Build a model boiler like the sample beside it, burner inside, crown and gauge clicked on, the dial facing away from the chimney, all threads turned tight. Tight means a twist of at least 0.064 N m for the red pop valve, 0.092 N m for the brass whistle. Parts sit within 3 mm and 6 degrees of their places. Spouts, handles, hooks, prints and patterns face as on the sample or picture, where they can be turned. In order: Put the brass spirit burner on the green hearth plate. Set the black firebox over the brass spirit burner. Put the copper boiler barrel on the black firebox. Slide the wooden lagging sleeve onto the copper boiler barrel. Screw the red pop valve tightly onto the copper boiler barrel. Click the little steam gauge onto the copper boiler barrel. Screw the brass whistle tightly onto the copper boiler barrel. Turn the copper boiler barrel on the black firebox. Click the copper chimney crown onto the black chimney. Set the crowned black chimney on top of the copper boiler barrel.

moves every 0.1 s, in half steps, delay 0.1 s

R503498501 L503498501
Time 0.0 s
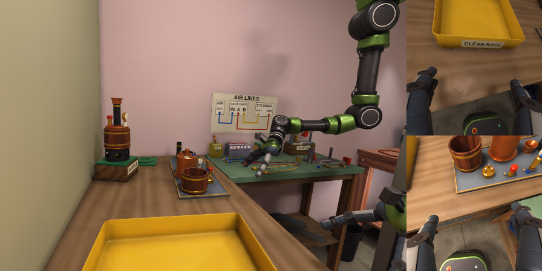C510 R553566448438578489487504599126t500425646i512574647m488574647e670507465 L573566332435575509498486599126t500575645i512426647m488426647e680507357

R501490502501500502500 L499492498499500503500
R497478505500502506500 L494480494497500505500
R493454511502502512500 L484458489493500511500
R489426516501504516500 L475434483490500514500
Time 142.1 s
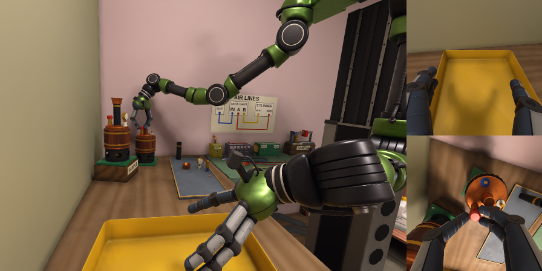C510 R422538506500600500580500560015t500483646i512516646m488515647e518493493 L500552324419558491491503600126t500575645i512426647m488426647e615526366

R503494497500422500500t500496500i500504500m500505500
R503496497500410500500
R504496499500406500500
R506496499498410500500
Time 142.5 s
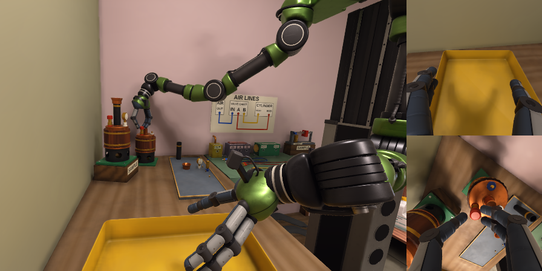C510 R422537506500600500553499584023t500479646i512519647m488519647e514487495 L500552324419557491491503600126t500575645i512426647m488426647e615526366

R506496499498434500500i500501500m500501500
R505496497498464500500
R505496497
hold
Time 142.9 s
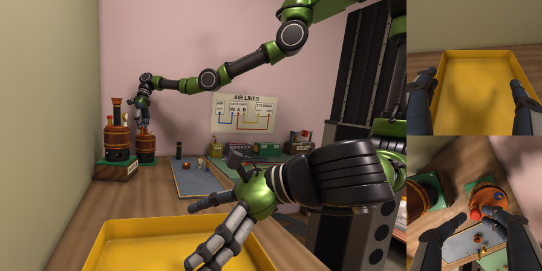C510 R422537506500600500515500599025t500478646i512521647m488521647e507476498 L500553324419558491491503600126t500575645i512426647m488426647e615526366

hold
hold
R502498501500498500500
Rt500505500i500496500m500496500
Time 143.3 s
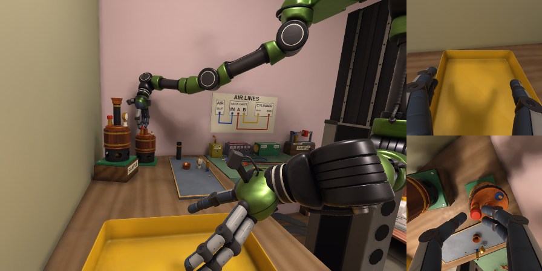C510 R422537505500600500513500599025t500478646i512521647m488521647e507475498 L500553324419558491491503600126t500575645i512426647m488426647e615526366

Ri500495500m500495500
R504498499502500501500t500505500i500495500m500495500
R504500499t500505500i500495500m500495500
R504502499500502500500t500505500i500495500m500495500
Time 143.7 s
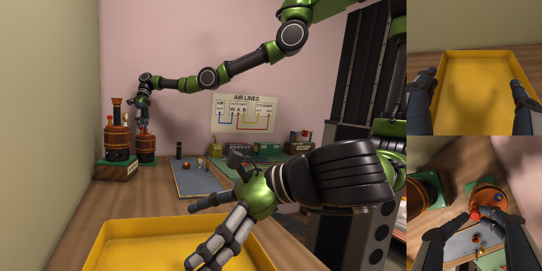C510 R422537506500600500512500599016t500483646i512516647m488517647e507475498 L500553324419558491491503600126t500575645i512426647m488426647e615526366

R504506499500504500500t500500499i500495500m500495500
R504510499500506500500t500502499i500499499m500499499
R504514499500516500500t500511496i500493497m500493497
R503514497500526500500t500520491i500487494m500488494
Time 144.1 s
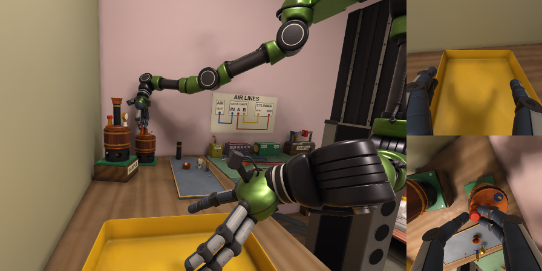C510 R422538506500600500516500599013t500484645i512514646m488514646e507476498 L501552324419557491491503600126t500575645i512426647m488426647e615526366

R504512499500540500500t500524488i500483493m500483493
R504512499500552500500
R504510501500560500500m500483493
R504510501500562500500t500521490i500483493
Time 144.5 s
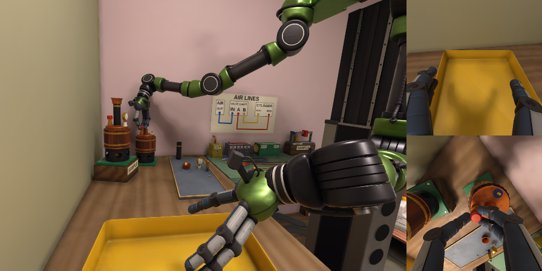C510 R421539506500600501537500593009t500487644i512513646m488513646e510481497 L501553324419557491491503600126t500575645i512426647m488426647e615526366

R506510499498564500500
R508510498498564499500
R510510498498566499500
R509510496500566498500
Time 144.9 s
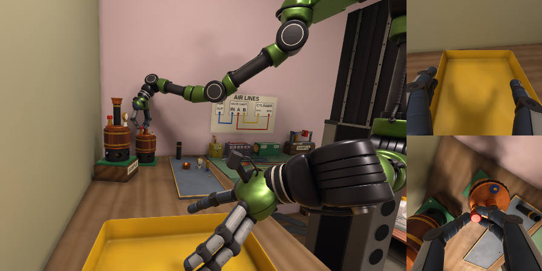C510 R421539506499600501567500574009t500487644i512512645m488514646e515489494 L500553324419558491491503600126t500575645i512426647m488426647e615526366

R509512496500566498500i500485494
R509514496500566498500
R510514498498566500500i500488496m500482492
R510514498498566500500
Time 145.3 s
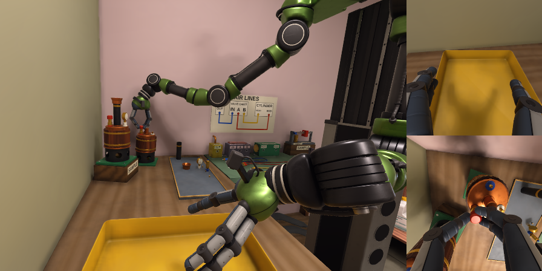C510 R421538506499600501589500545008t500486644i512509644m488514646e519495492 L501553324419557491491503600126t500575645i512426647m488426647e615526366

R510512498498566500500i500492498m500480492
R509512496500562498500
R507512496500544498500i500496499m500479491
R507512496500526498500
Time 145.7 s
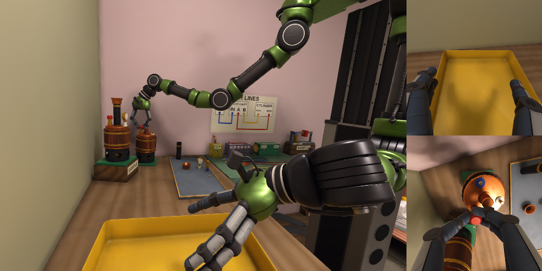C510 R421538506499600500599501512007t500486644i512505643m488515646e522498489 L501553324419557491491503600126t500575645i512426647m488426647e615526366

Ri500499500m500478490
hold
hold
hold
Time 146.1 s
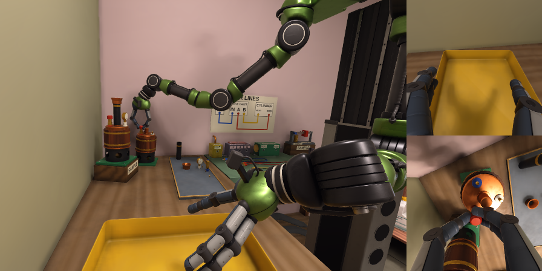C510 R421539506499600500600501505006t500486644i512504643m488516646e522498488 L500552324419557491491503600126t500575645i512426647m488426647e615526366

R509504496t500511495m500488496
R509496496t500499500m500499500
R507486496t500498500i500502500m500501500
R505478497500500500500t500498500i500504500m500503500
R503472497t500498500i500505501m500504500
R505470495t500493500i500514502m500507500
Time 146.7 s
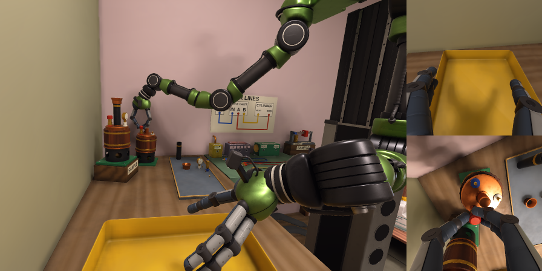C510 R421538506500600500600500504011t500483645i512505643m488517647e522499488 L500553324419558491491503600126t500575645i512426647m488426647e615527366

R505480495t500492500i500517502m500505500
R503488497t500494500i500514502m500504500
Ri500508502
hold
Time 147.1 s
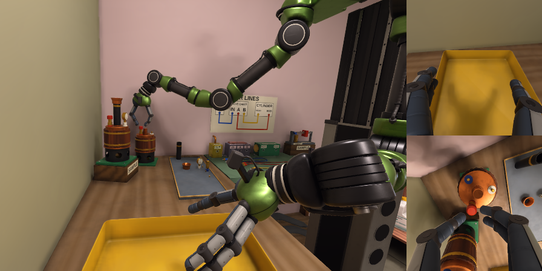C510 R422534506500600500600500504029t500475645i512521645m488523647e522498488 L501552324419557491491503600126t500575645i512426647m488426647e615526366

Rt500500501
hold
hold
R504482499
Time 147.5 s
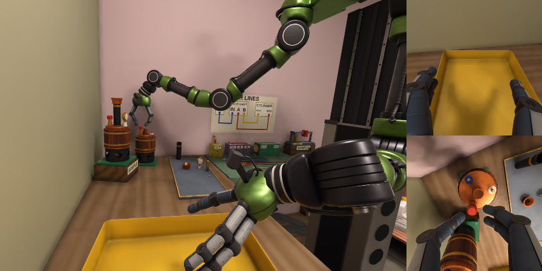C510 R422534506500600500600500504032t500475646i512524647m488524647e521498488 L500552324419558491491503600126t500575645i512426647m488426647e615526366

R510466498503498503500t500496500i500504500m500504500
R535460494506496509500t500494500i500506500m500506500
R569468488508492517500m500505500
R605486483511490522500
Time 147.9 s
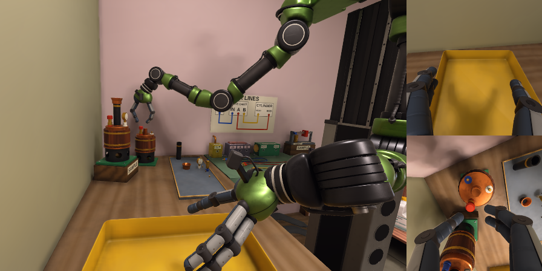C510 R424529506497600502600503506039t500471646i512527647m488528647e523499487 L500553324419558491491503600126t500575645i512426647m488426647e615526366

R627504480514488525500
R639524478516488525500
R639536478516488525500
R637546478515488521500
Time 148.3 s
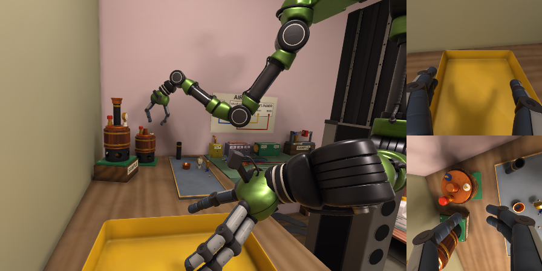C510 R447531502480597511597519515043t500469646i512529647m488529647e551519481 L501552324419557491491503600126t500575645i512426647m488426647e615526366

R633550479514490515500
R631554479512490505500
R627556480510490498500
R625560483510488489500
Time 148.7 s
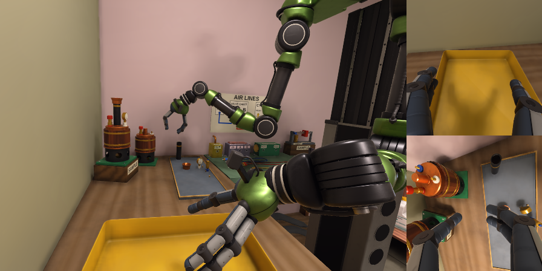C510 R466539499473595516595524521043t500469646i512529647m488529647e572525476 L501552324419557491491503600126t500575645i512426647m488426647e615526366

R622564484508488484500
R618570485507488478500
R612574486505488476500
R600576489503490477500
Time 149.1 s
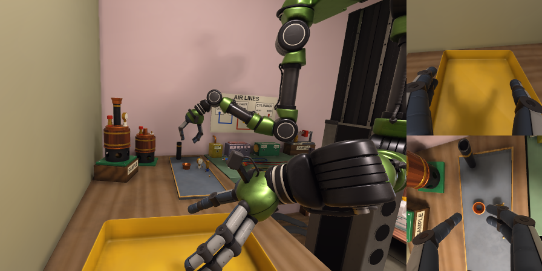C510 R487550496480596519595514529043t500469646i512529647m488529647e592526471 L501553324419557491491503600126t500575645i512426647m488426647e615526366

R583576493503490479500
R557566497502492483500
R533550500501494487500
R515530503
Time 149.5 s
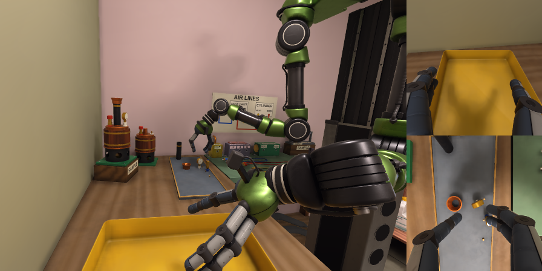C510 R500562495490598520594502534043t500469646i512529647m488529647e603525468 L501553324419557491491503600126t500575645i512426647m488426647e614526366

hold
hold
hold
hold
hold
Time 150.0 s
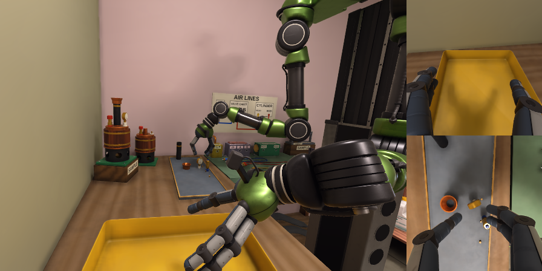C510 R501565495492598520594500535043t500469646i512529647m488529647e604525468 L500553324419557491491503600126t500575645i512426647m488426647e614526366

hold
R500500502
hold
R500500502
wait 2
R500512502
R499526506
R498542509
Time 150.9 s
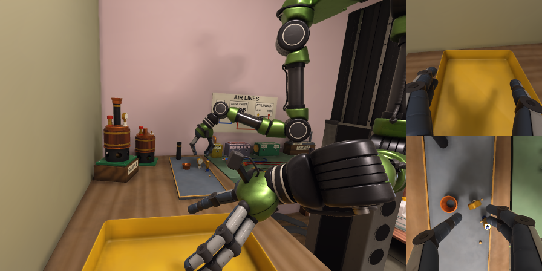C510 R500566496492598520594500535043t500469646i512529647m488529647e603525468 L501553324419557491491503600126t500575645i512426647m488426647e614526366

R498548511t500505500i500496500m500496500
R498546509t500506500i500495500m500495500
R500538508i500495500m500495500
R501524506500500500500t500506500i500495500m500495500
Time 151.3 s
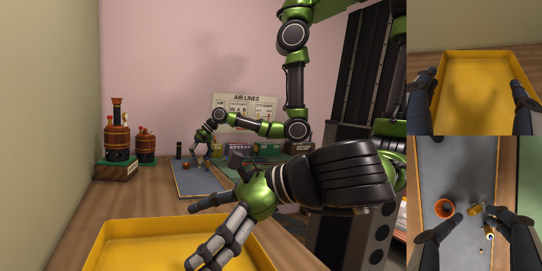C510 R500573497493598520594500535038t500472646i512527647m488527647e603525468 L500553324419558491491503600126t500575645i512426647m488426647e614526366

Rt500506500i500495500m500495500
Rt500506500i500495500m500495500
R502500500t500501500i500499500m500495500
Rm500495500
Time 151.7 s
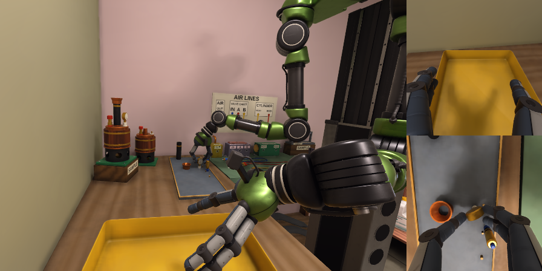C510 R500576498493598520594500535027t500478646i512523647m488521647e603525468 L500553324419557491491503600126t500575645i512426647m488426647e614526366

Rm500495500
Rm500495500
Rm500495500
Rm500495500
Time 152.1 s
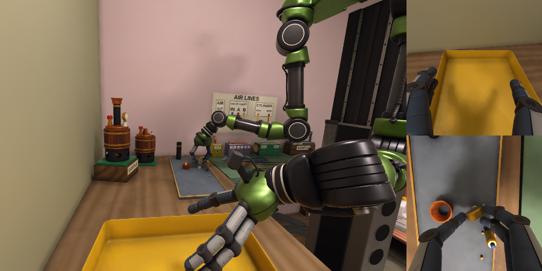C510 R500576498493598520594500535025t500477646i512523647m488515647e603525468 L501553324419558491491503600126t500575645i512426647m488426647e614526366

Rm500495500
Rm500495500
Rm500495500
Rm500495500
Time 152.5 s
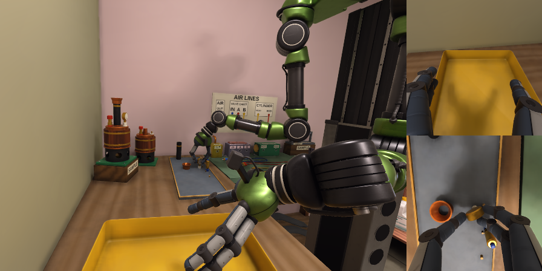C510 R500576498493598520594500535022t500477646i512523647m488510647e603525468 L501553324419557491491503600126t500575645i512426647m488426647e614526366

Rt500503499m500499499
Rt500508497i500495498m500497498
Rt500512496i500491498m500494497
Rt500514495i500488496m500492496
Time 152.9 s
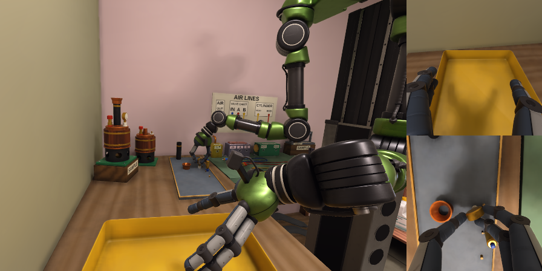C510 R500576498493598520594500535019t500479646i512524647m488507646e603525468 L500553324419557491491503600126t500575645i512426647m488426647e614526366

Rt500511496i500487496m500494497
Ri500485496
Rt500509497
R502498501
